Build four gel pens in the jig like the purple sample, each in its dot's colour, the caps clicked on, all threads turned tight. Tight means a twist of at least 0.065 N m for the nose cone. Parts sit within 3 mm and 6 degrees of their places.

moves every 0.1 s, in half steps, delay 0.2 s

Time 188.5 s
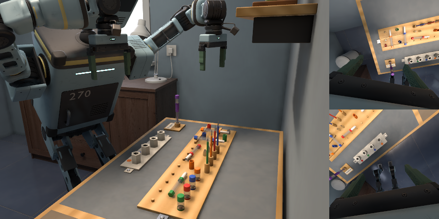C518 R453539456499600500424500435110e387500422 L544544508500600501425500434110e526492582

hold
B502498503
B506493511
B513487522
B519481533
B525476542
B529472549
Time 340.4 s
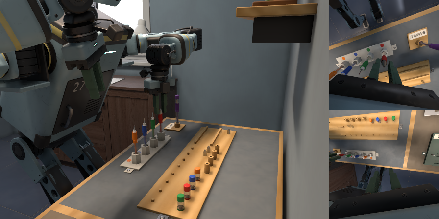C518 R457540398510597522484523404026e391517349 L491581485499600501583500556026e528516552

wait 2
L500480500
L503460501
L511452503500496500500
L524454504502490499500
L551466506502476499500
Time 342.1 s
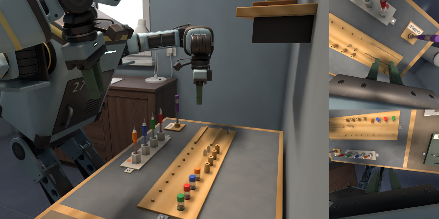C518 R457540398510597522484523404026e391517349 L531574490499600501504499600026e526513566

L573538509499442498500
L572550510500444500500
L571554508500452500500
L561564507499466498500
L546570507499480498500
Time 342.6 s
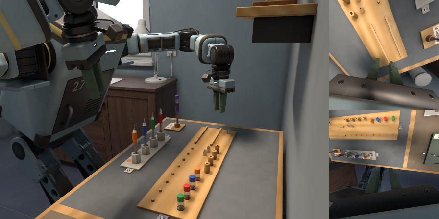C518 R457540398510597522484523404026e391517349 L551585493499600501450499587026e526518565

L526560505e502524487
L511542503
L504520500
hold
hold
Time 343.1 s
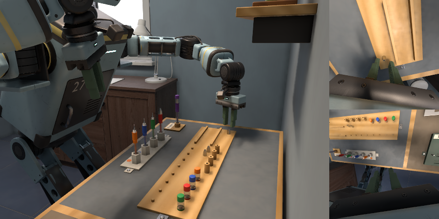C518 R457540398509597522484523404026e391517349 L560600494499600501439499579026e527525561

hold
L500512500
L497522499
L497528499
L500528500
L500524500
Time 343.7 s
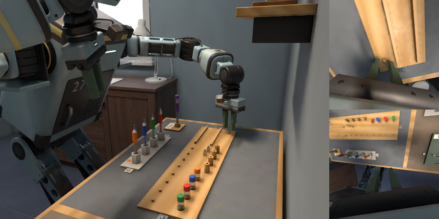C518 R457540398510597522484523404026e391517349 L560603494500600500440500580026e527527561

L500516500500498500500
hold
hold
L500500500500500500474
hold
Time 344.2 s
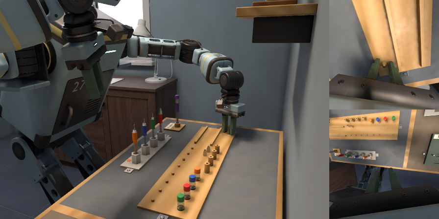C518 R457540398510597522484523404026e391517349 L560608494500600500439499579026e527530560

hold
hold
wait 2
L498478501
L495454499500496500500
L482430494500482500500e502460511
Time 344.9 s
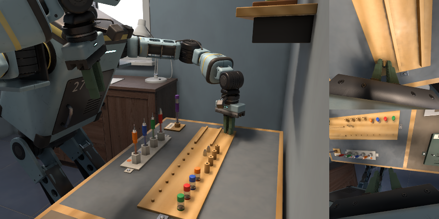C518 R457540398510597522484523404026e391517349 L560608494500600500439499579013e527530560

L468418489500468500500
L452418483500458500500
L439428481501450502500
L433438478501444502500
L430446477501440502500e500470496
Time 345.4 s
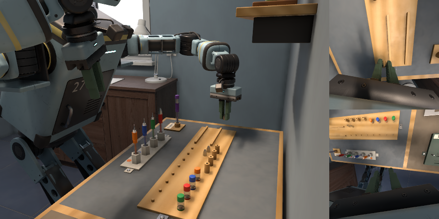C518 R457540398509597522484523404026e391517349 L553589492500600500423500564013e527521563

L426452475500438500500e499466491
L426458475500438500500e500470484
L423462474498438501500e500476481
L422470475499438503500e501478474
L419470475501438502500
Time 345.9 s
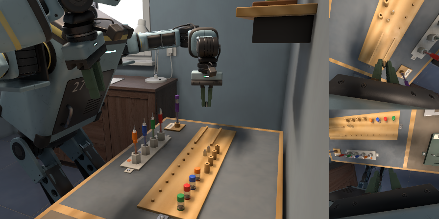C518 R457540398510597522484523404026e391517349 L533574485501600501401501513013e526512562

L418472473500440500500
L414480470500442500500
L409482469498446501500
L404490469499452503500e495476442
L404500469501460502500e493474434
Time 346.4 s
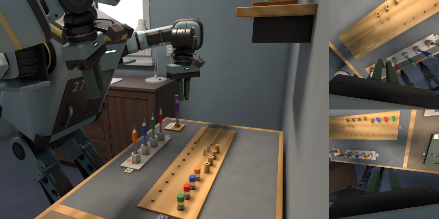C518 R457540398509597522484523404026e391517349 L511567478501600501410501457013e527506553

L414516470500476500500
L430532477
L459540487
L485538495
L497524499
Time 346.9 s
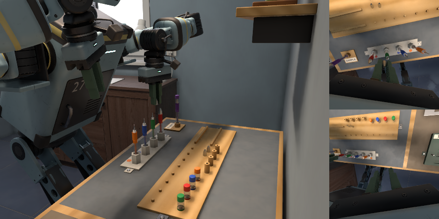C518 R456540398509597522484523404026e391517349 L487569470501600501426501433013e525502536

L500508500
hold
hold
L500502500
L500508500
L500512500
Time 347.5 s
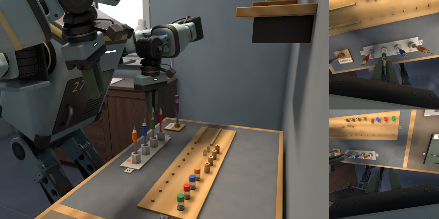C518 R457540398510597522484523404026e391517349 L485574470500600501426501433013e525505533

L502512499
L502510499
L500510500
L500510500
L500512500
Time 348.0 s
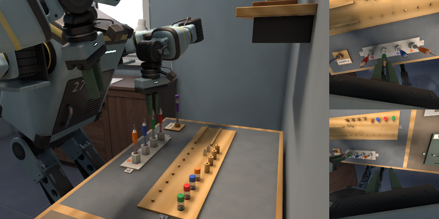C518 R457540398510597522484523404026e391517349 L485577470500600501426501433013e526507533

L500512500
L500512500
L500508500
L500504500
hold
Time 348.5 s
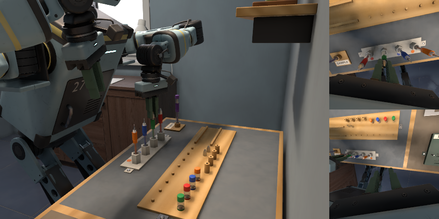C518 R457540398510597522484523404026e391517349 L485580470500600501426501433013e526509532

hold
L500502500500522500500
L500502500500550500500
L500502500500578500500e501500502
L500502500500594500500
L500502500500580500500
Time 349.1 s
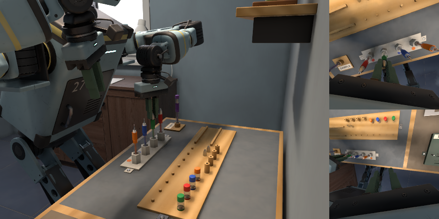C518 R457540398510597522484523404026e391517349 L485581470501600501415501447013e526510532

L500502500500554500500
L500502500500540500500
L500502500500538500500e499498498
L500502500500536500500
L500502500500542500500
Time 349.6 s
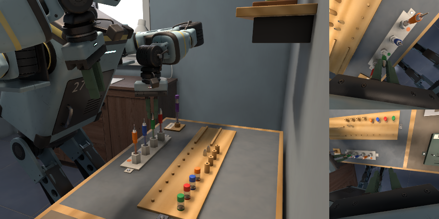C518 R457540398510597522484523404026e391517349 L485581470500600501400500508013e526511533

L500502500500568500500
L500502500500596500500e500502500
L500502500500608500500
L500502500500612500500
L501502502500612500500e500504500
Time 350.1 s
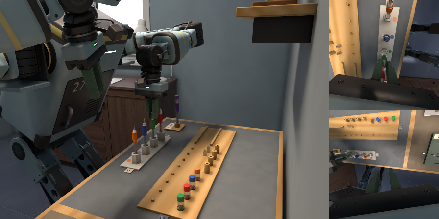C518 R457540398510597522484523404026e391517349 L485581470500600501421500561013e526511532

L501502502500606500500
L500502500500578500500
L500502500500550500500e499500498
L500502500500540500500
L500502500500536500500
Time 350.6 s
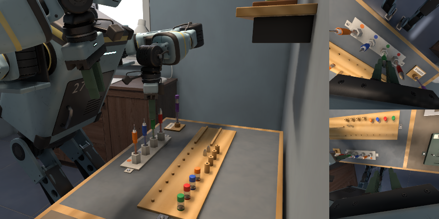C518 R456540398510597522484523404026e391518349 L485581470500600501504499600013e526512533

L500502500500536500500
L500502500500542500500
L500502500500566500500e499500498
L500502500500594500500
L500502500500608500500e500502500
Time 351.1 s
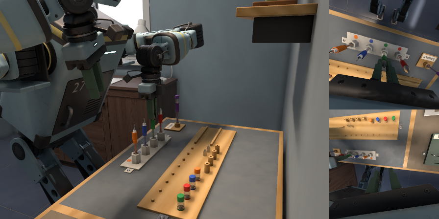C518 R457540398509597522484523404026e391517349 L485581470500600501541499591013e526512533

L500502500500612500500
L500502500500610500500e500502500
L500502500500604500500
L500502500500588500500
L500502500501560502510
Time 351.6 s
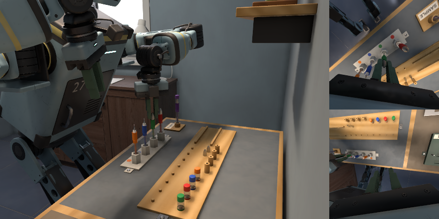C518 R457540398510597522484523404026e391517349 L485581470501600501599499517013e526512533

L500502500499510503508e500494504
L500502500498462501500
L500498500500422500500
L500498500500398500500
L502498499500390500500e498498497
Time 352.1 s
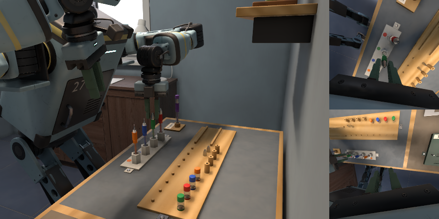C518 R457540398510597522484523404026e391517349 L485581470500600501599500485021e526512533

L500500500500386500500
L500500500500386500500
L500500500500388500500e498496497
L500500500502388499500
L500500500500386500500e497494495
